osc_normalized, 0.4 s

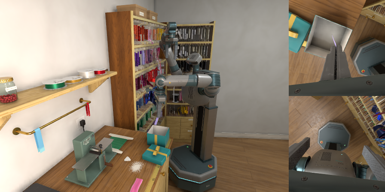R 351 3 564, 0 0 -100, 0 -100 0, 128. L 667 359 205, 0 -9 -100, -26 -96 9, 2. Camera 1212 1344 727, -38 -87 -32, -91 41 -2

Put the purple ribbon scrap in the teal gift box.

[0.000, 0.000, 0.000, 0.000, 0.000, 0.000, -1.00, 0.018, 0.055, -0.030, 0.050, 0.001, -0.025, 0.99]
